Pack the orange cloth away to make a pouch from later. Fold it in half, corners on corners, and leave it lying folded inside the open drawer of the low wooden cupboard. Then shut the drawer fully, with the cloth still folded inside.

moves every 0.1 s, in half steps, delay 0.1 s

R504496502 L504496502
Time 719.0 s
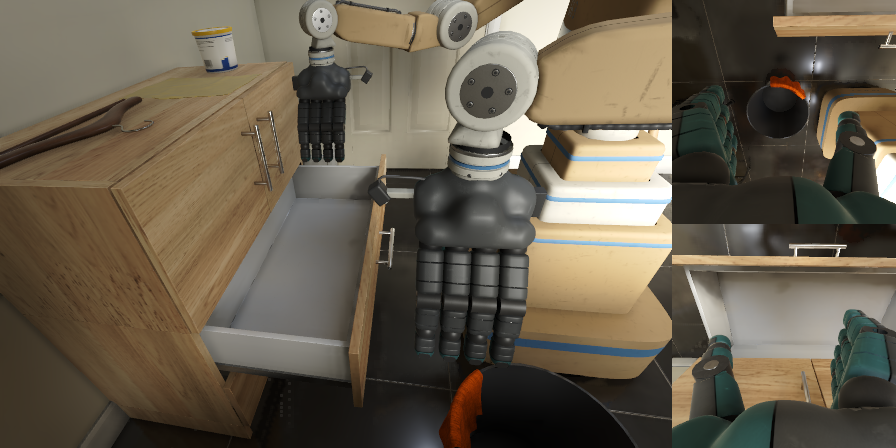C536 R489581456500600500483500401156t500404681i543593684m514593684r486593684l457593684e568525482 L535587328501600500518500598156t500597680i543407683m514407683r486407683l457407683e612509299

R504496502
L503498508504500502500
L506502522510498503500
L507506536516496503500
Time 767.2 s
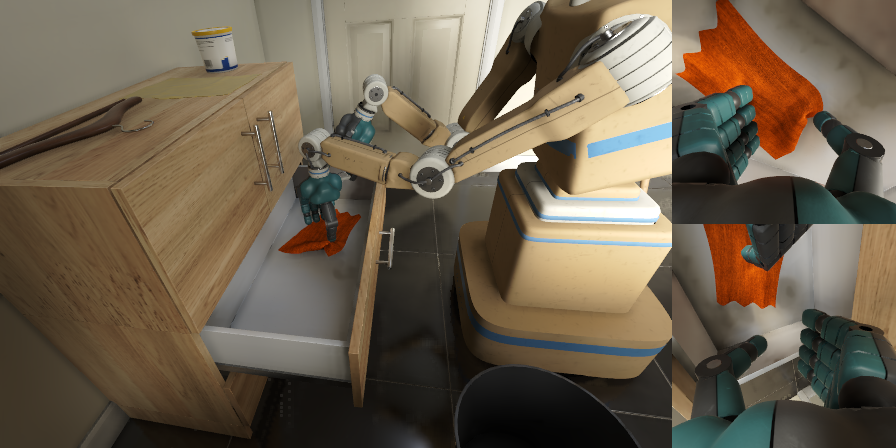C536 R493625507455589507417456533048t500461680i543535684m514535684r486535684l457535684e591613507 L479654458500600499534499406086t500558680i543446683m514446683r486446683l457446683e552591419

hold
hold
L498500496500492500500
L493504491500482500500
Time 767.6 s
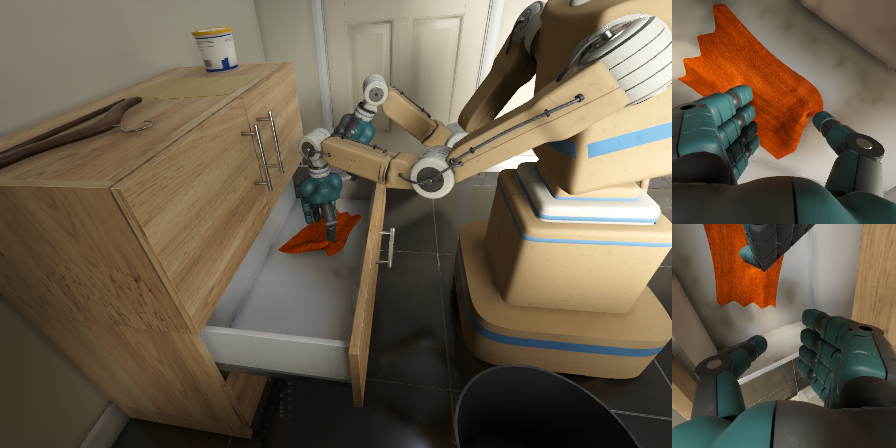C536 R493625507455589507417456533048t500461680i543535684m514535684r486535684l457535684e591613507 L479654458500600499531499405086t500558680i543446683m514446683r486446683l457446683e552591419

L493504489500478500500
L493502489502478502500
L493504489502478502500
L493506489500478500500
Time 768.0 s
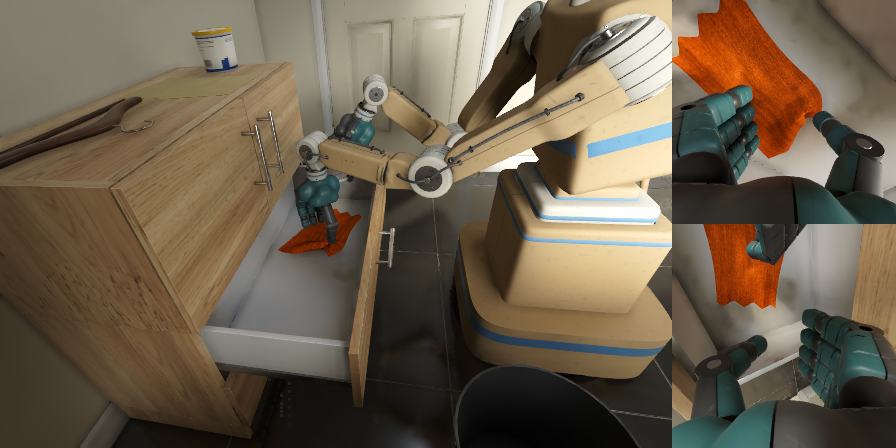C536 R493625507455589507417456533048t500461680i543535684m514535684r486535684l457535684e591613507 L477656457501600499543499410086t500558680i543446683m514446683r486446683l457446683e550590418

L493504491500478500500
L493504493500480502500
L495508494500486502500
L496510498500492500500
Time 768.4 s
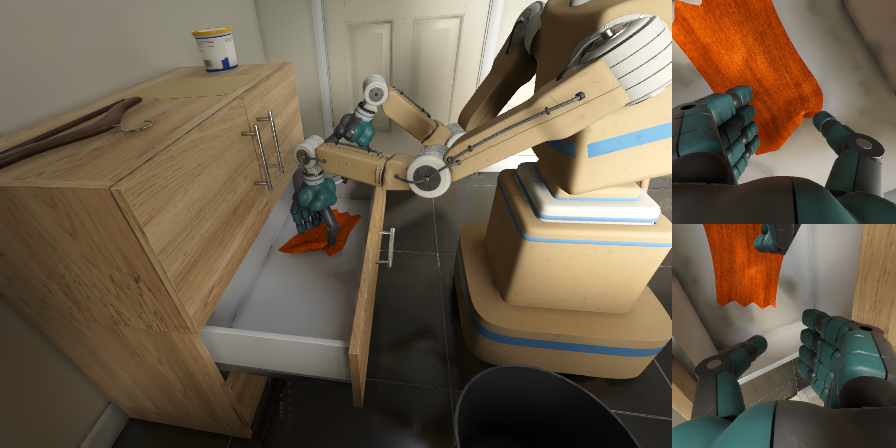C536 R493625507455589507417456533048t500461680i543535684m514535684r486535684l457535684e591613507 L475658454500600500559500420086t500558680i543446683m514446683r486446683l457446683e549589417

L498514502
L499516506
L499518508
L501516506
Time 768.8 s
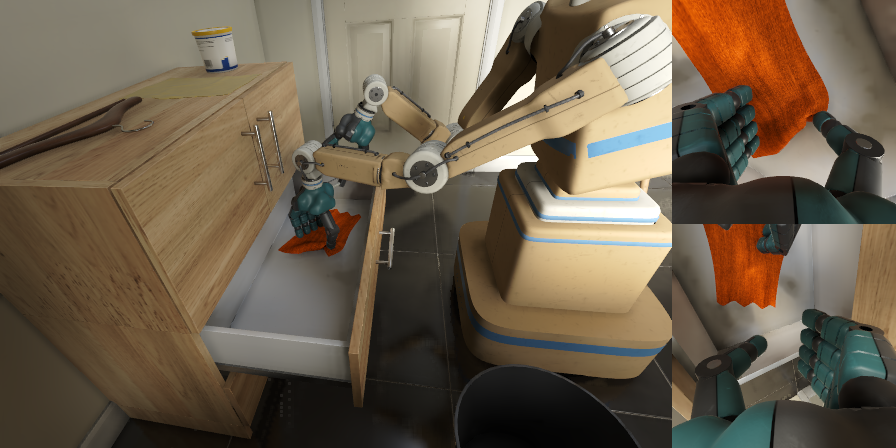C536 R493625507455589507417456533048t500461680i543535684m514535684r486535684l457535684e591613507 L474662455500600499562499422086t500558680i543446683m514446683r486446683l457446683e547586418

L502506504
hold
hold
hold
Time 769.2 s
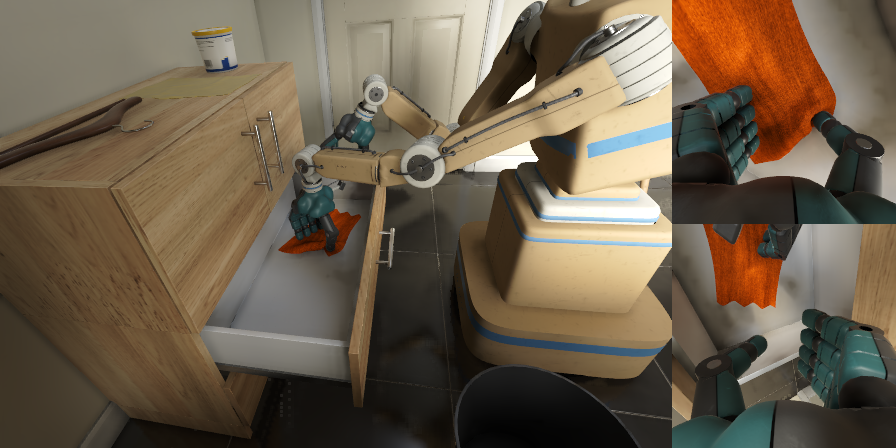C536 R493625507455589507417456533048t500461680i543535684m514535684r486535684l457535684e591613507 L473665456500600499562499422086t500558680i543446683m514446683r486446683l457446683e546584419

hold
L506498497
L506502497
L506504497
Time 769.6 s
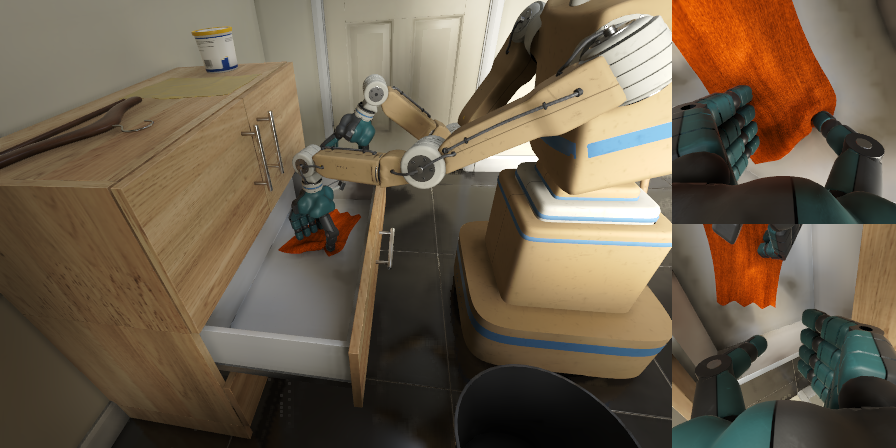C536 R493625507455589507417456533048t500461680i543535684m514535684r486535684l457535684e591613507 L473665456500600499562499422086t500558680i543446683m514446683r486446683l457446683e546584419

L506504497
hold
L506504497t500499500
hold
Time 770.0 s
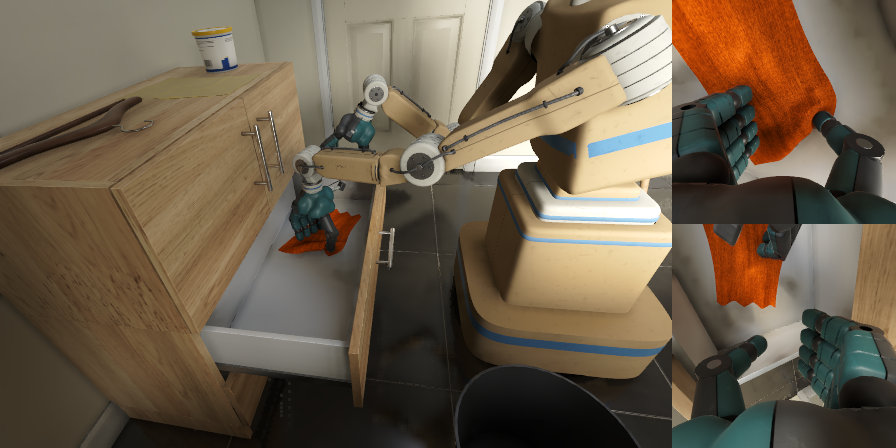C536 R494625507455589507417456533048t500461680i543535684m514535684r486535684l457535684e591613507 L473665456500600499562499422086t500558680i543446683m514446683r486446683l457446683e546583420

hold
Lt500505500i500494500m500494500r500494500l500494500
L508504495t500512500i500486500m500488500r500489500l500489500
L509504491t500520500i500479500m500483500r500484500l500484500
Lt500527499i500474499m500482500r500483500l500483500
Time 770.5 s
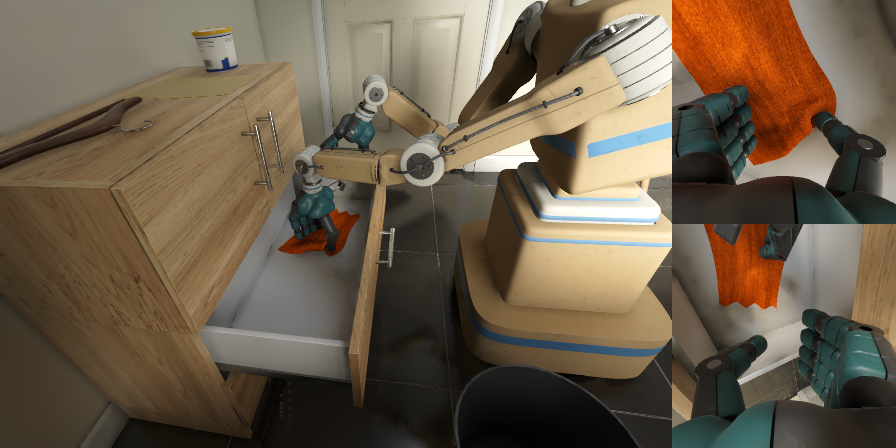C536 R493625507456589507417456533048t500461680i543535684m514535684r486535684l457535684e591613507 L473666456500600499562499422098t500562680i543438684m514438684r486438684l457438684e546583419

L509504491t500528497i500474497m500486500r500486500l500486500
L509504491t500524497i500477497m500490500
L511504489t500518497i500482497m500495500r500497500l500497500
L509504491t500511497
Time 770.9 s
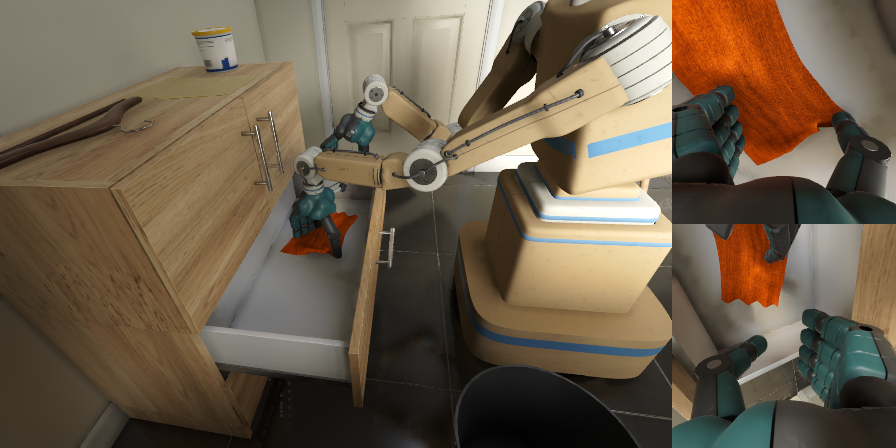C536 R493625507455589507417456533048t500461680i543535684m514535684r486535684l457535684e591613507 L474666455500600500562500422143t500589679i543420683m514420683r486420683l457420683e547586418

L509504491500498500500t500496501i500497499m500502500
L509504491t500486504i500503501m500504501r500505501l500505501
L509502491t500483505i500506501m500506501r500506501l500506501
L509504491t500485504
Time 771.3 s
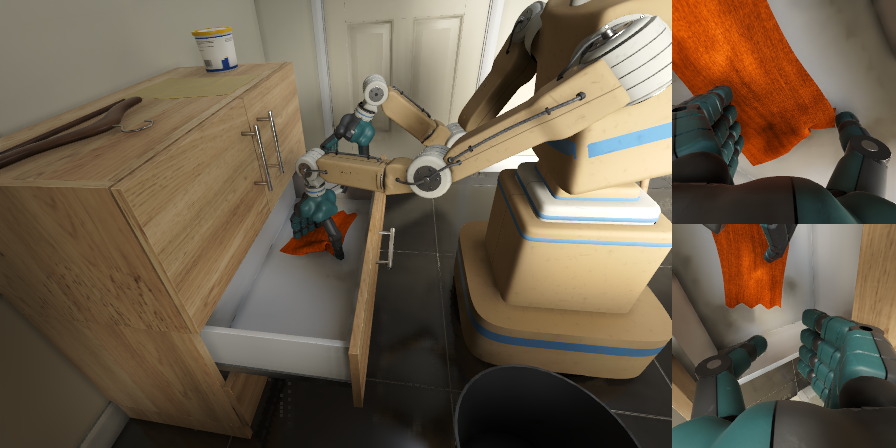C536 R493625507455589507417456533048t500461680i543535684m514535684r486535684l457535684e591613507 L475666454499600501563501422147t500592679i543419683m514419683r486419683l457419683e549589416

L509506491
L509508491
L509508491t500492502i500503501m500503501r500503501l500503501
L511506491
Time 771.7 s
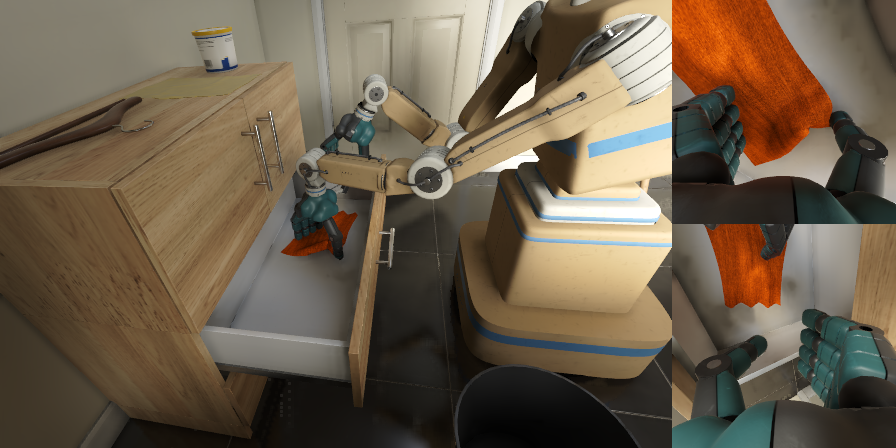C536 R494625507455589507417456533048t500461680i543535684m514535684r486535684l457535684e591613507 L476666453500600500563500422135t500583681i543422684m514422684r486422684l457422684e549590416

L511506489
L511506489t500495501i500502500m500502500r500502500l500502500
L509508491
Lt500498500
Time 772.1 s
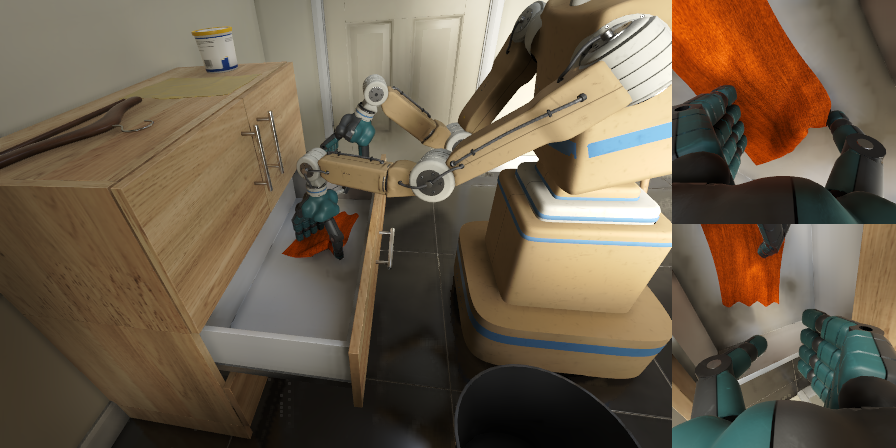C536 R493625507456589507417456533048t500461680i543535684m514535684r486535684l457535684e591613507 L477666452500600500563500422128t500578682i543424684m514424684r486424684l457424684e550591415

Lt500500499
Lt500501500
Lt500501500
L507492491t500498500i500502500m500502500r500502500l500502500
L507464487t500495500i500503500m500503500r500503500l500503500
L503438488
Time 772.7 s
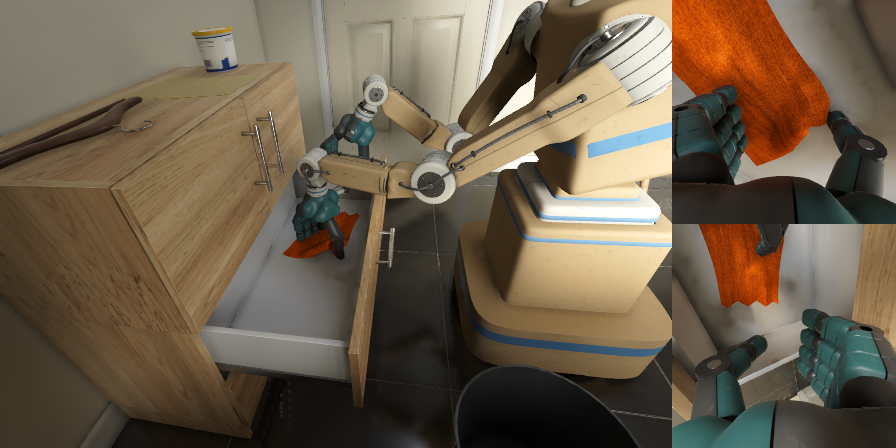C536 R493626507456589507416456533048t500461680i543535684m514535684r486535684l457535684e591613507 L477665451501600500563499422126t500578682i543425684m514425684r486425684l457425684e551592415

L501432490t500495500i500503500m500503500r500503500l500503500
L503452492t500502499i500501500m500501500r500501500l500501500
Lt500497499i500506500m500506500r500506500l500506500
L502494498t500492499i500511500m500511500r500511500l500511500
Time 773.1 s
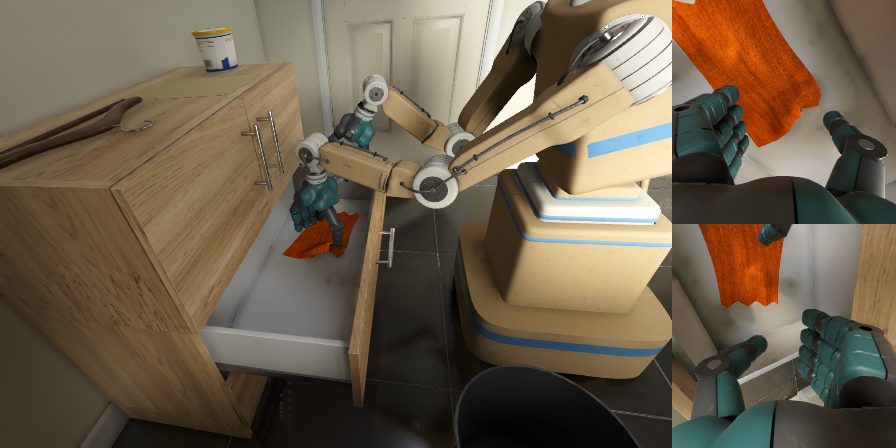C536 R493625507455589507417456533048t500461680i543535684m514535684r486535684l457535684e591613507 L477654449499600500563500422120t500574681i543428684m514428684r486428684l457428684e552594413

L502496498500500500500t500490500
Lt500499500i500499500m500499500r500499500l500499500
Lt500495500i500501500m500501500r500501500l500501500
Lt500497500i500502500m500502500r500502500l500502500
L502494502t500499500i500501500m500501500r500501500l500501500
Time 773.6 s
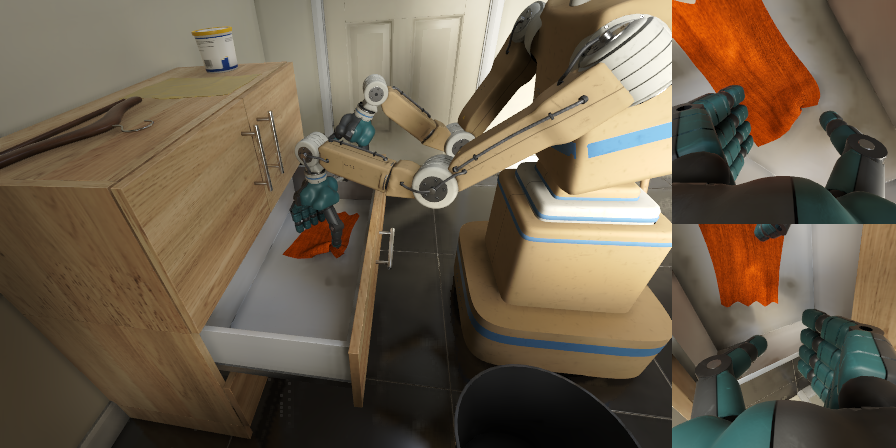C536 R493625507455589508417456533048t500461680i543535684m514535684r486535684l457535684e591613507 L477653449500600500563500422107t500568681i543435684m514435684r486435684l457435684e551594413

L500488504
R502496500 L498486504
Lt500497500i500501500m500501500r500501500l500501500
Lt500494500i500502500m500502500r500502500l500502500
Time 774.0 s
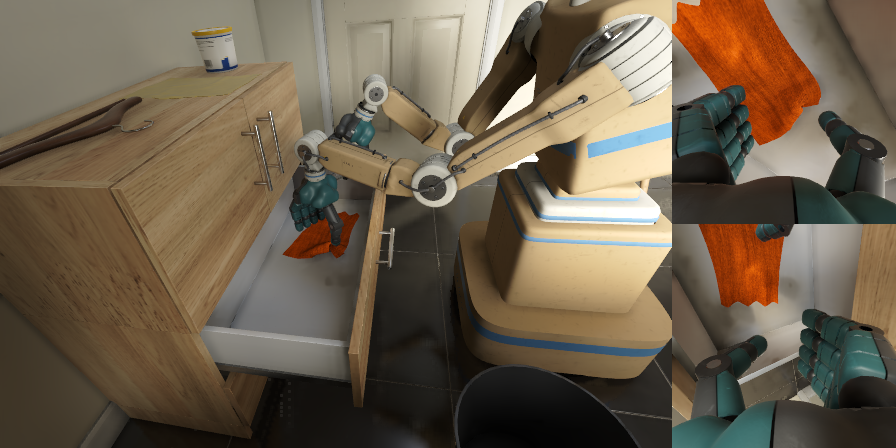C536 R493625507455589507417456533048t500461680i543535684m514535684r486535684l457535684e591613507 L477652450500600500563500422104t500566681i543436684m514436684r486436684l457436684e551593413

L502496498t500493500i500503500m500503500r500503500l500503500
Lt500500499i500502500m500502500r500502500l500502500
hold
hold
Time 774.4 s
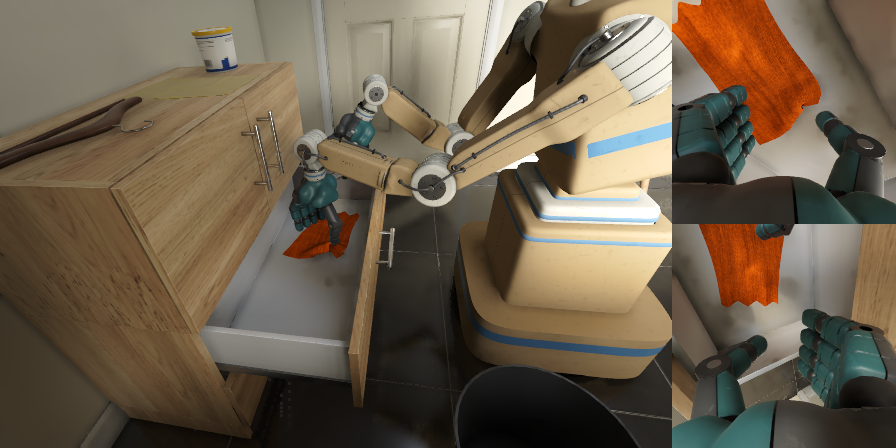C536 R494625508455589507417456533048t500461680i543535684m514535684r486535684l457535684e591613507 L477652450500600500563500422098t500562681i543438684m514438684r486438684l457438684e551593413

L502496496500492502500
L499494492500484502500
L499494488502478502500
L499494486502474502500
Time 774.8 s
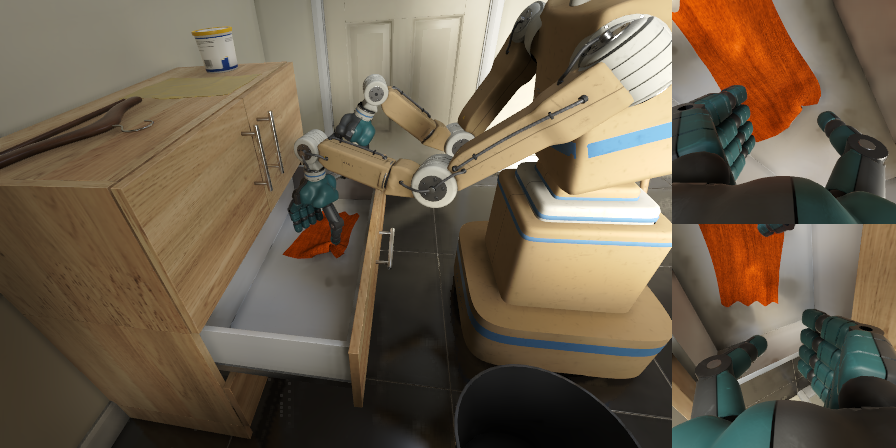C536 R494625508455589507417456533048t500461680i543535684m514535684r486535684l457535684e591613507 L476651449499600500569501428100t500565680i543438684m514438684r486438684l457438684e551593413

L499494486502472500500
L497492486502472502500
L497492486500472502500
L497494486500472502500
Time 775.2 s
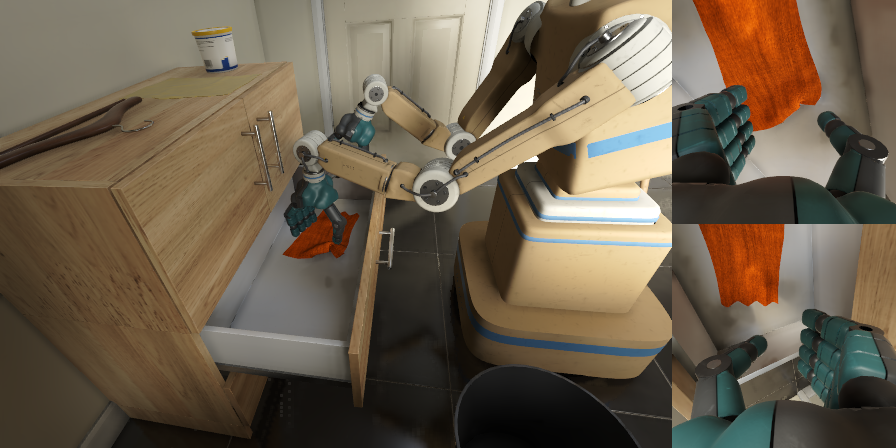C536 R494625508455589507417456533048t500461680i543535684m514535684r486535684l457535684e591613507 L475651446497600501583503444100t500565680i543438684m514438684r486438684l457438684e551594410

L497494486502472502500
L499494486502472502500
L499494486500474502500
L497494486500474502500
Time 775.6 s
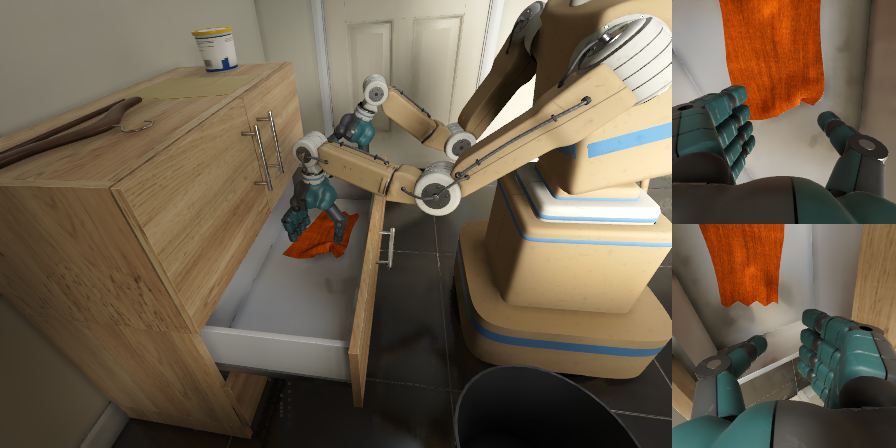C536 R494625507455589507417456533048t500461680i543535684m514535684r486535684l457535684e591613507 L474650443496600501593504464100t500565680i543438684m514438684r486438684l457438684e552595408

L497494488502478500500
L499494492502484500500
L499494494500490502500
hold
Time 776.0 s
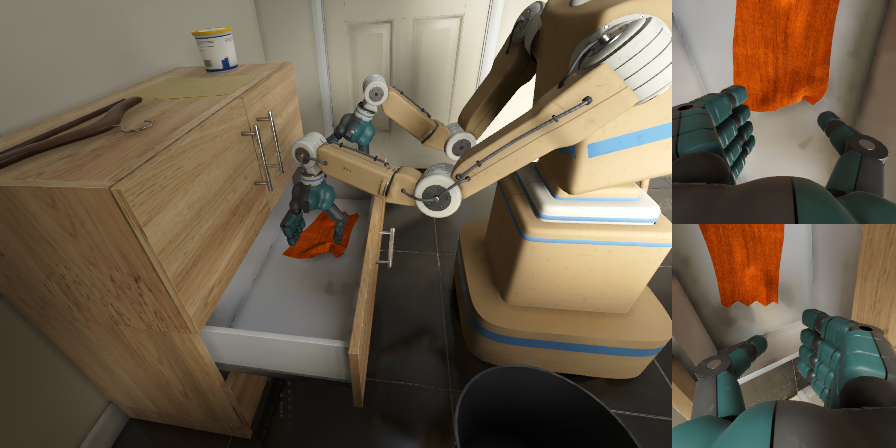C536 R493625507455589508417456533048t500461680i543535684m514535684r486535684l457535684e591613507 L474650441495600501598505478100t500565680i543438684m514438684r486438684l457438684e551596407

L502496500
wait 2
L501504506500506498500
L501512514500516496500
L502518520498522496500
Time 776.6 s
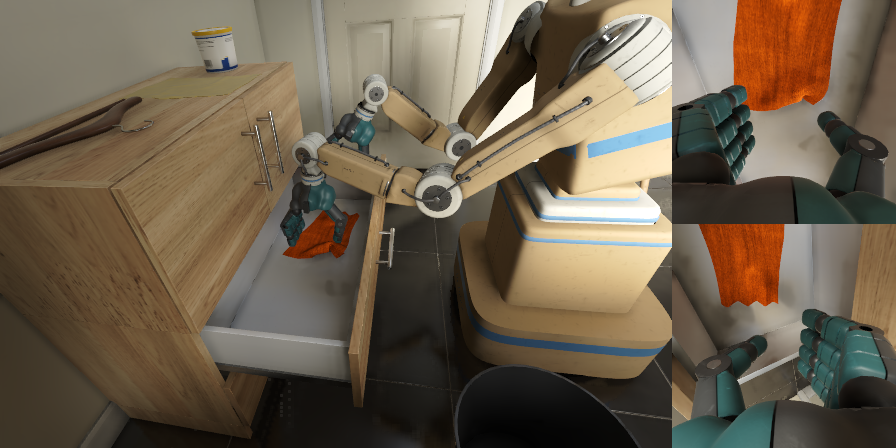C536 R494625507455589508417456533048t500461680i543535684m514535684r486535684l457535684e591613507 L473650441495600501597505477100t500565680i543438684m514438684r486438684l457438684e551595407

L500520520498524496500
L500520518498524496500
L500518518500522498500
L501518514500516498500
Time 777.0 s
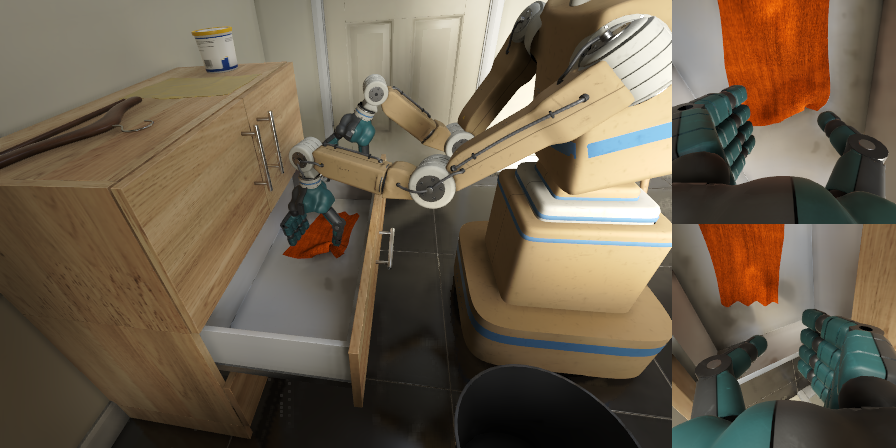C536 R493625507455589508417456533048t500461680i543535684m514535684r486535684l457535684e591613507 L473656446499600500592501460100t500565680i543438684m514438684r486438684l457438684e549591411

L501516510500508500500
L501516506500504502500
L502516504
L502516504
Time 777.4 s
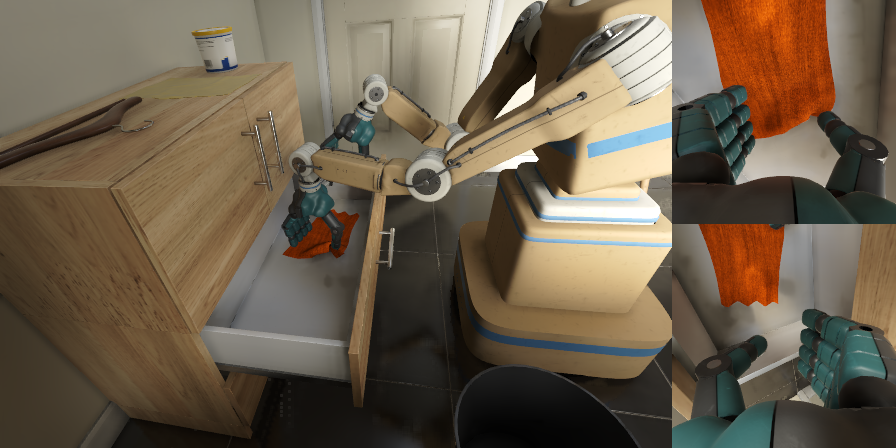C536 R494625507455589508417456533048t500461680i543535684m514535684r486535684l457535684e591613507 L473660448500600499588500453100t500565680i543438684m514438684r486438684l457438684e548589413

L502518504
L502512502
hold
hold
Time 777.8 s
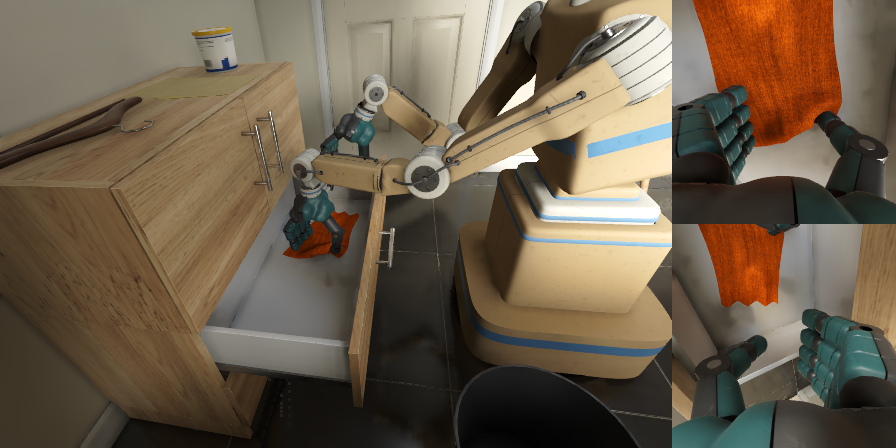C536 R494625508456589507417456533048t500461680i543535684m514535684r486535684l457535684e591613507 L472665449500600499588500453100t500565680i543438684m514438684r486438684l457438684e547588414

hold
hold
L504498498
L504502498
L504504498
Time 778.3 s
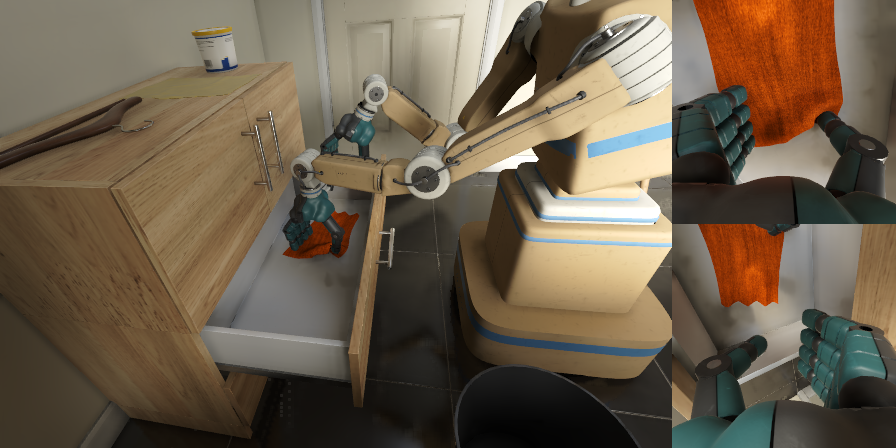C536 R494625508455589507417456533048t500461680i543535684m514535684r486535684l457535684e591613507 L472665449500600500588500453100t500565680i543438684m514438684r486438684l457438684e547588414

L502504500
Lt500500501
L504504498
L506504497500500500500t500499501
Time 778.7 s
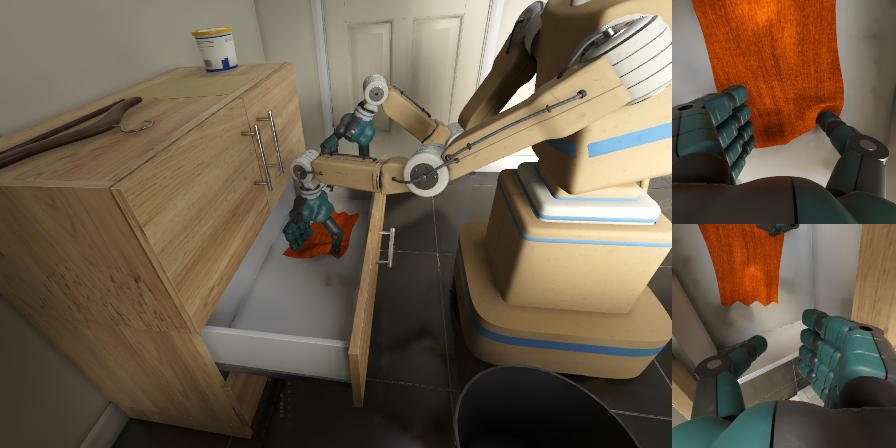C536 R494625508455589508417456533048t500461680i543535684m514535684r486535684l457535684e591613507 L472666449500600500588500453101t500565680i543439684m514439684r486439684l457439684e547587415

hold
Lt500500501i500498500m500498500r500498500l500498500
L508506495502500502500t500507500i500491499m500492499r500491499l500492499
L510506495504500502500t500514500i500484499m500487500r500484499l500487500
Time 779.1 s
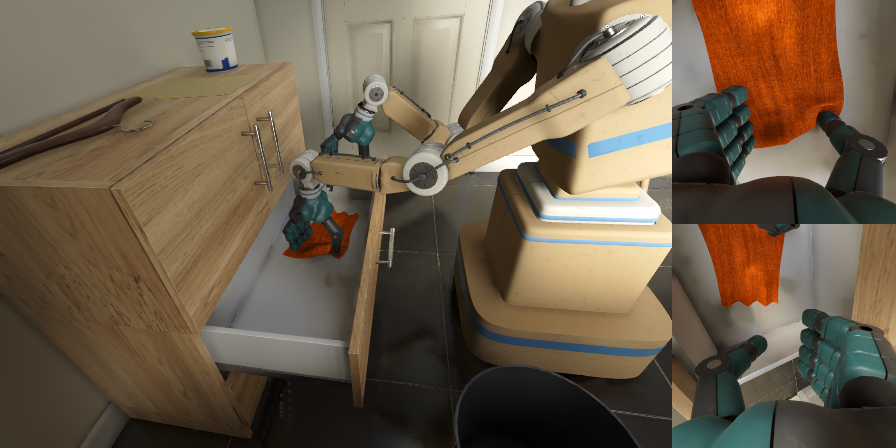C536 R494625508456589507417456533048t500461680i543535684m514535684r486535684l457535684e591613507 L472665449501600500588499453102t500565681i543438684m514438684r486438684l457438684e546587415

L509506493t500520500i500484500m500486500r500485500l500486500
L509504493t500519499i500490500r500491500
L512504495t500515498i500496500
L512504495t500510498l500498500
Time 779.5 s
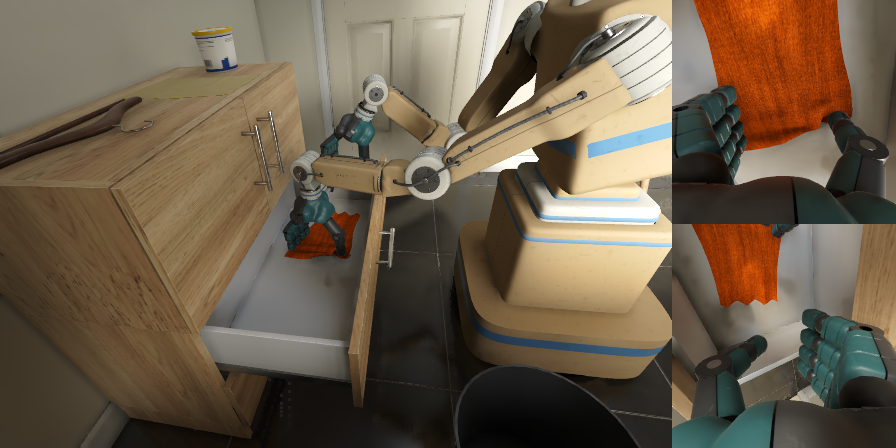C536 R494625508456589507416456533048t500461680i543535684m514535684r486535684l457535684e591613507 L473666449501600501588500452134t500583681i543423684m514423684r486423684l457423684e547588414

L512506495t500502500l500499500
L510506495t500493501i500501500m500501500r500501500l500501500
L512506495t500488502i500503500m500503500r500503500l500503500
L512506495t500488503
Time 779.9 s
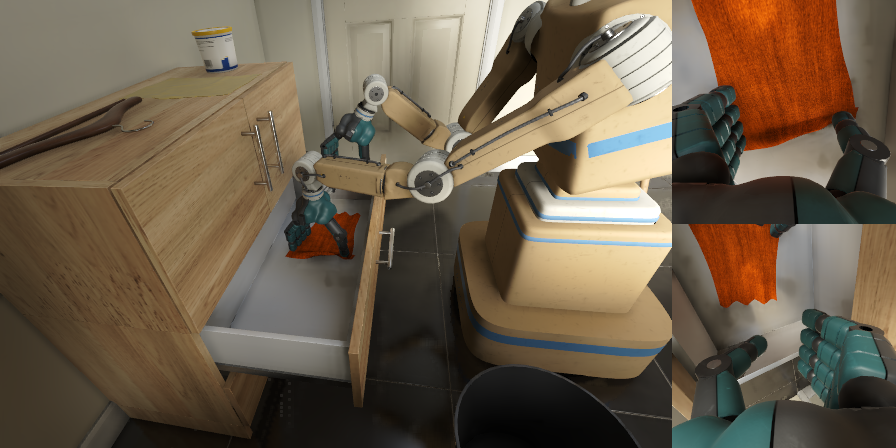C536 R494625508455589507417456533048t500461680i543535684m514535684r486535684l457535684e591613507 L474666448501600501588500452137t500586680i543423684m514423684r486423684l457423684e549590413

L510506495
L510506495t500492501i500502500m500502500r500502500l500502500
Lt500495501
Lt500497500i500501500m500501500r500501500l500501500
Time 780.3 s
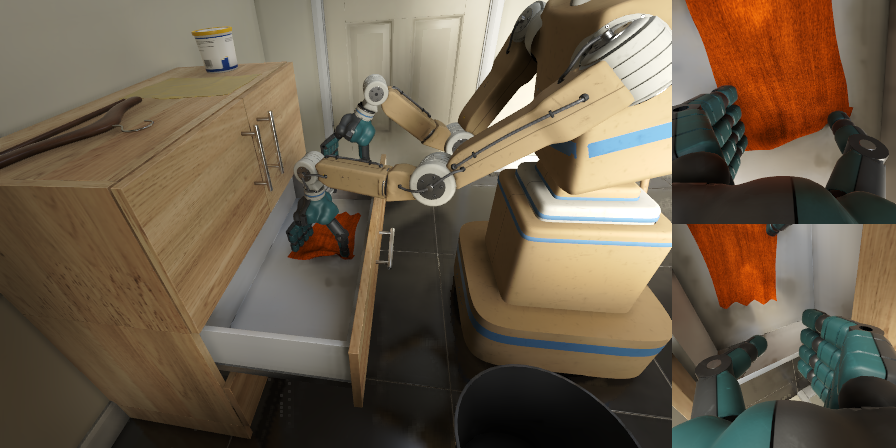C536 R494625507455589507417456533048t500461680i543535684m514535684r486535684l457535684e591613507 L476666447501600500588499452130t500581681i543425684m514425684r486425684l457425684e550592412

hold
Lt500498500
hold
L503506494
L503504488
L502504478
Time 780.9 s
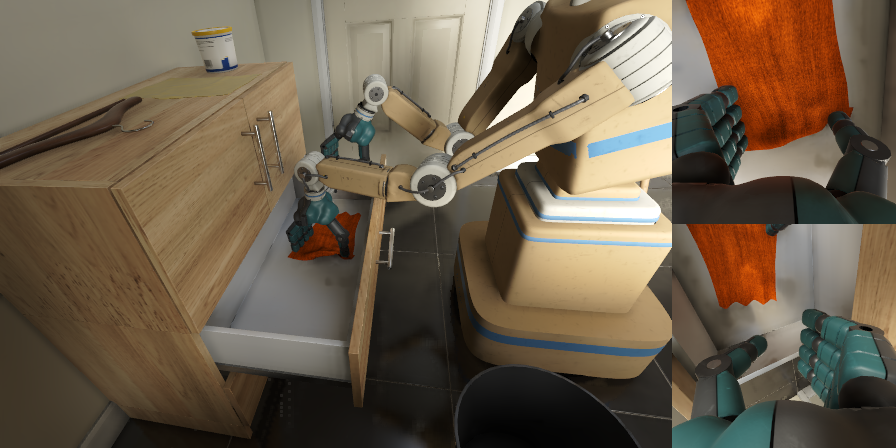C536 R494625508455589507417456533048t500461680i543535684m514535684r486535684l457535684e591613507 L476666447501600501588500452129t500580680i543426684m514426684r486426684l457426684e550593412

L499504470i500501500m500501500r500501500l500501500
L499504464
L499504460
L496506458
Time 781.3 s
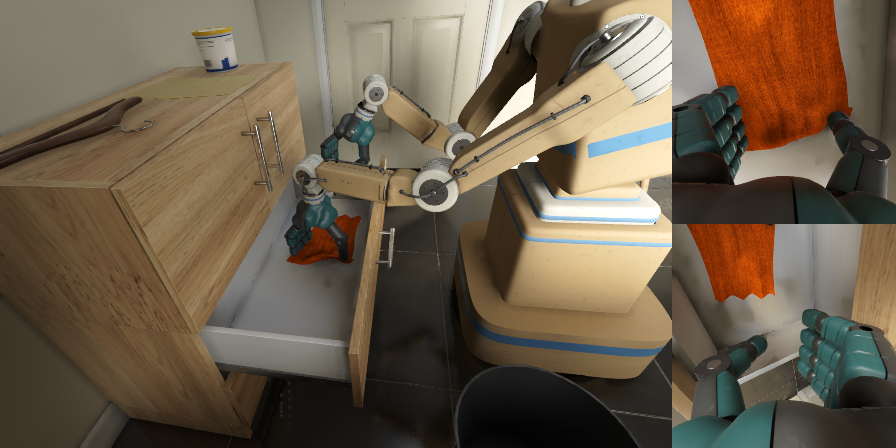C536 R494625508455589507417456533048t500461680i543535684m514535684r486535684l457535684e591613507 L475666442501600501588500453128t500580680i543426684m514426684r486426684l457426684e550594409

L496506458
L499504460
L499506462
L499506470
